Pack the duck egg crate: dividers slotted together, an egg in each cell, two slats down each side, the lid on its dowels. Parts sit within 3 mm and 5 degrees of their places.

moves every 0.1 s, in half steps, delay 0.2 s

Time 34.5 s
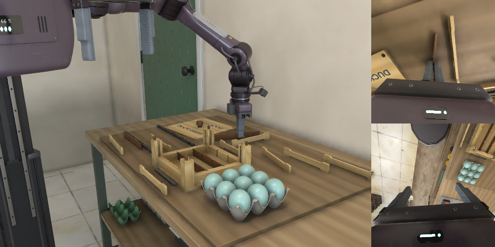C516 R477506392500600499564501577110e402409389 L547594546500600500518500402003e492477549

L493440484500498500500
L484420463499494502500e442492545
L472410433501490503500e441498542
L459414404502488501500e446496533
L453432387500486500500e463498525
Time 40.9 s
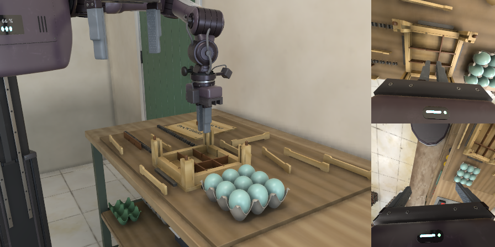C516 R481506397500600499558501581110e406409389 L512567483500600500556500417014e495477545

B503491555
B503489560
B504488565
B504488570
B504487574
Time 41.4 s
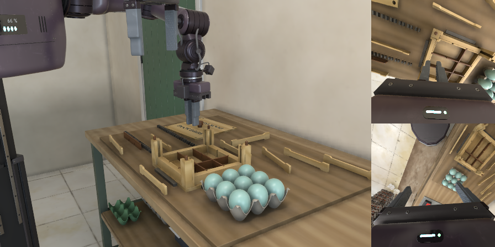C516 R490506410500600499543501590110e418409388 L505568501500600500570500429014e474477559

B504487576
B505486578
B505486580
B505486581
B505486581
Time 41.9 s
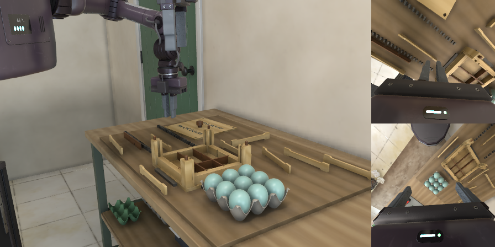C516 R499506435501600499512501599110e436409392 L484567526500600500589500454014e441477571

B505486580
B505486578
B504487574
B504488571
B504489568
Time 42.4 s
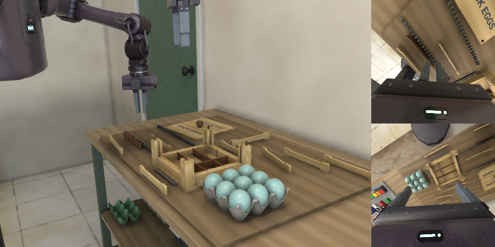C516 R499506461501600500481501598110e453409401 L458567544500600500599500484014e403477573

B504489563
B503490557
B502491551
B502492545
B503491540
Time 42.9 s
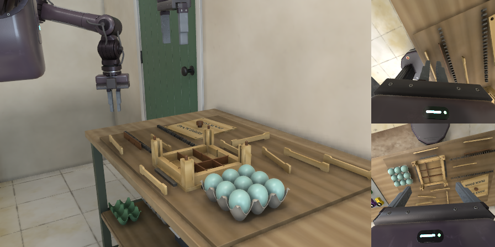C516 R494506481501600500458501591110e464409412 L434567551500600500600500508014e372477566

B504492532
B504495524
B503498514
B502500506
hold
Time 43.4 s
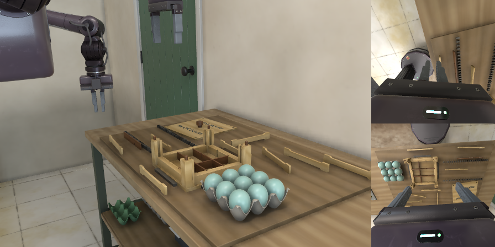C516 R489506492501600500446501584110e468408417 L420568553500600500598500521014e354477557

hold
hold
hold
hold
hold
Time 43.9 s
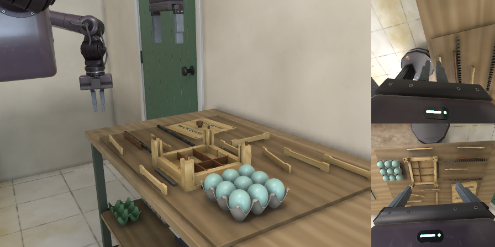C516 R490506492501600500446500584110e469408417 L421568553500600500598500521014e353477557

hold
R511504490500510500460 L517502494500496500500
R518510478500522500460 L537506489500490500500
R532530461500542500460e533508482 L564522482500482500500
R544552445502562501460e570524471 L589542475500474500500
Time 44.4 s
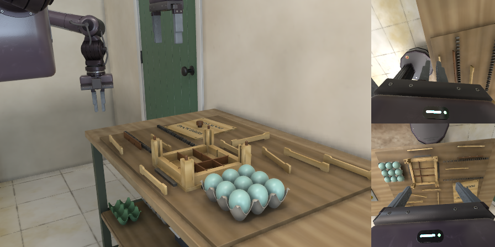C516 R490506490501600500451501587110e469408416 L422568552500600500597500524014e354477558

R555572433501576503464e598546460 L600564471500470500500
R560586424499584502500e602562455 L596574470500472500500
R558592420500586500500e602578448 L571564477500478500500
R555590421500586500500e598594439 L543542486500486500500
R553590420500586500500e587606435 L516520493
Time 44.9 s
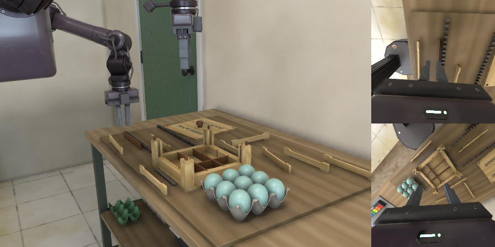C516 R503524473500600500516500599053e490418405 L446582545500600500589500546014e380484562

R553592420498586499500e570614432 L504506498
R555592421498586499500e547600435 L500502500
R557592422500588500500
R559590423501588498500e514572441
R558592425500584500500e508572447
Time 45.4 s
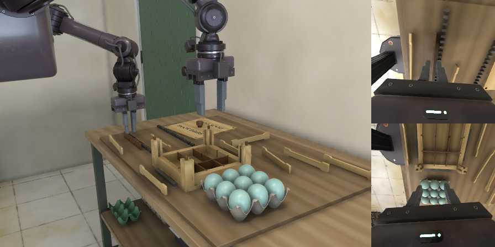C516 R518549451500600500584501554053e512447385 L449586544500600500587500550014e386487562

R555590430500578500500e503570455
R547584439501568498500e498560460
R532566456500548500500
R520544474500530500500
R511524490
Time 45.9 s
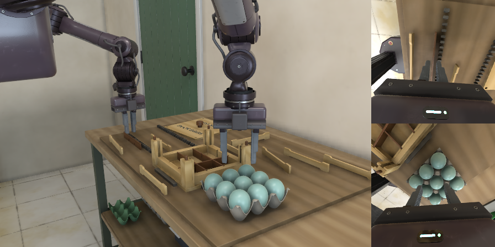C516 R531572431500600500599500483053e513467370 L449586544500600500587500550014e386487562

R504508498500502500500
hold
hold
R503504499
R503504499500500500500
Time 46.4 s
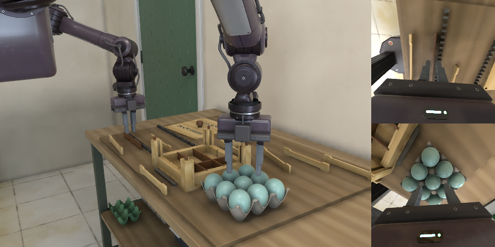C516 R533576430500600500597500474053e513470369 L449586544500600500587500550014e386487562

L503508499
L503516499
L503524499500498500500
L502530501
L502528501502500501486
L504516500
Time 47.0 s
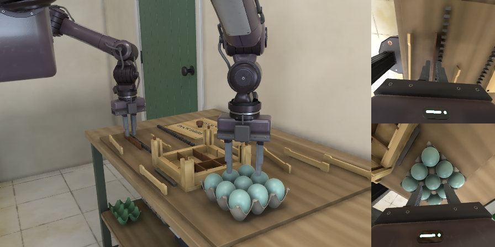C516 R533576429500600500597500474053e513470369 L449589544500600500586500551014e386488562

L504508498500500500500
hold
R503504499
hold
hold
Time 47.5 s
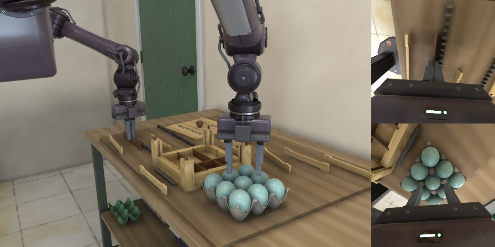C516 R533576429500600500597500474053e513470369 L449592544500600500586500550003e387490561

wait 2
L504486500
L507468495500504500500
L520444482500514500500
L539424465500526500500
L564414442500544500500e561452499
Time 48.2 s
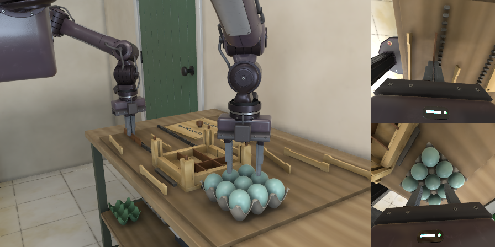C516 R533576430500600500597500474053e513470369 L449588544500600500587500549003e387488562

L581418425499560502500e598418490
L592436417501566503500e612422475
L594460414502568501500e613436457
L593484413500570500500e608456445
L593496415500572500500
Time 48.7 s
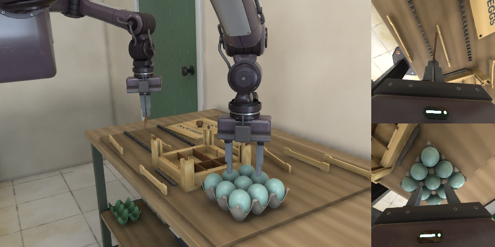C516 R533576429500600500597500474053e513470369 L469566525500600500600500499003e408473558

L594502414500570500500
L594504411498570499500
L590514413498568499500
L586526420501564498500
L569548436501550498500
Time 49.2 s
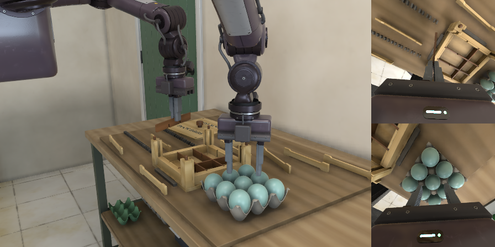C516 R533576430500600500597500474053e513470369 L495565501500600500577500436003e437468539

L548568456500534500500
L525564477498520499500
L510544494
L503524502
L500510500
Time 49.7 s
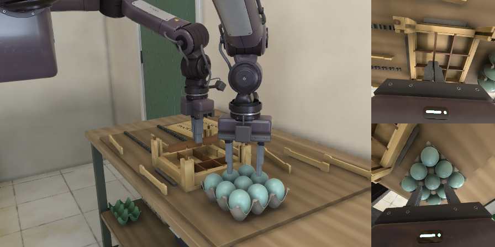C516 R533576429500600500597500474053e513470369 L508578487500600500550500413003e451475518

hold
L501502498502500501500
L503502499
L503504499
L502510501
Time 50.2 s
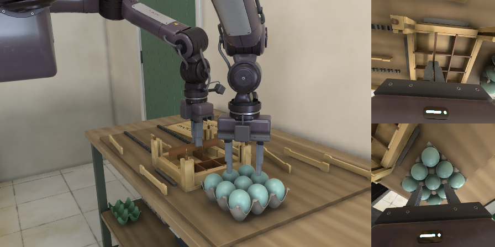C516 R533576430500600500597500474053e513470369 L508580488500600500550500413003e451477518

L502516501
L502520501
L501522498
L501520498
L503516499
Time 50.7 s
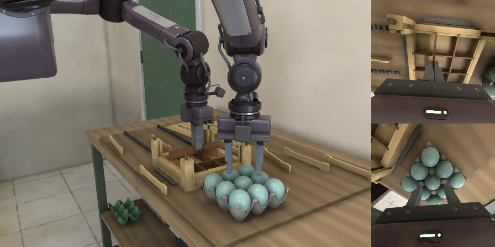C516 R533576430500600500597500474053e513470369 L508583488500600501550501413003e451478517

L504510500
L503506499
hold
hold
hold
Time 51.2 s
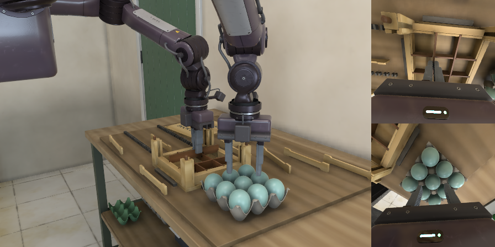C516 R533576430500600500597500474053e513470369 L508585488500600501550500413003e451480517

L503512499
L503520499
L503522499
L503520499500500500513
L503516499
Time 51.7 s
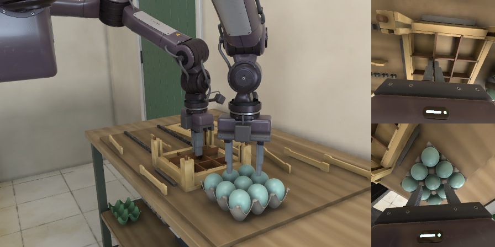C516 R533576430500600500597500474053e513470369 L508587488500600500550500413003e451482516

L503510499
L503506499
hold
hold
hold
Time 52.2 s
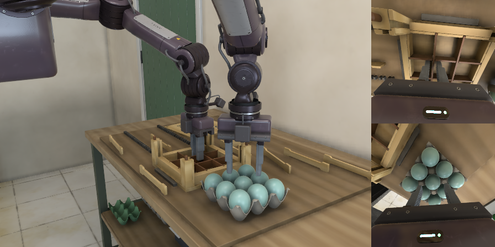C516 R533576430500600500597500474053e513470369 L508590488500600500550500413016e451484515

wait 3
L503488499
L502474501500498500500
L494478510500490500500
L483490525500476500500
L464498553500452500500
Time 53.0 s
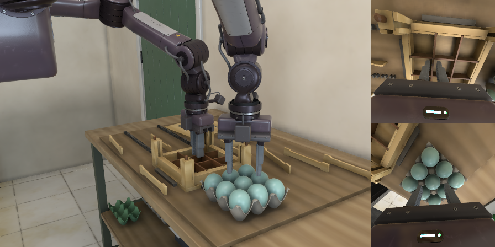C516 R533576429500600500597500474053e513470369 L508587488500600500550500414016e451482517

L448502578500430500500
L436502597500416500500
L430502605500408500500
L428504604499406502500e411502585
L429504602499406502500e406500575
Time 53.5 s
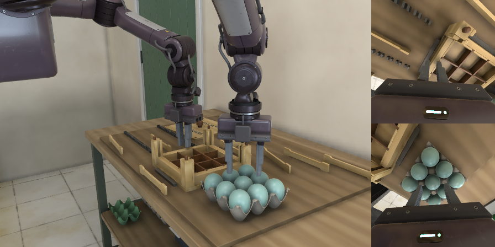C516 R533576430500600500597500474053e513470369 L498585502501600501582500443016e439482536

L434502598500410500500e411502562
L441504586500420500500
L458506564500442500500
L476506537499466502500
L493504517501484503500
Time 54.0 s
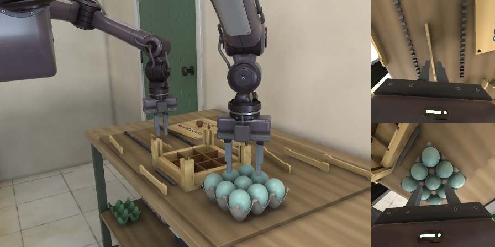C516 R533576430500600500597500474053e513470369 L477585533501600500594499534016e415484554

hold
L503502499500500500500
hold
hold
R502512501
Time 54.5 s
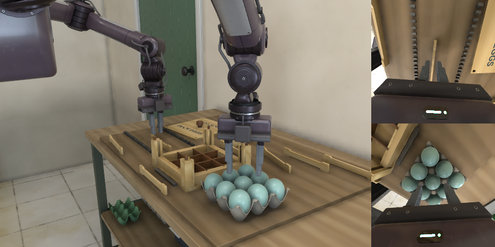C516 R533576429500600500597500474053e513470369 L473585538500600500587500549016e411484556

R502522501
R504528500e503514506
R504530500e502524501
R503528499
R503520499
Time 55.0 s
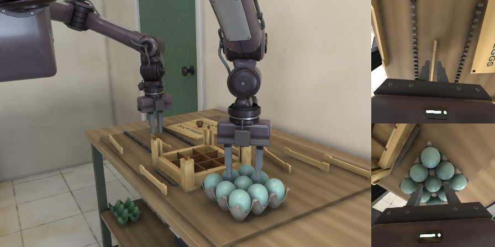C516 R533579430500600500597500474053e514472370 L473585538500600500587500549016e411484556

R503510499
R501508498
hold
R501506498500500500481
hold
hold
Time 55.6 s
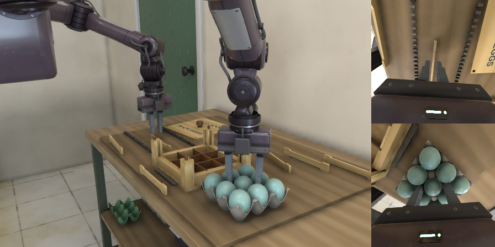C516 R533583430500600500597500474053e514475371 L473585538500600500587500549016e411485557

hold
R504506498
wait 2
R501506498499500497490
R498504499
R496504500499500495500
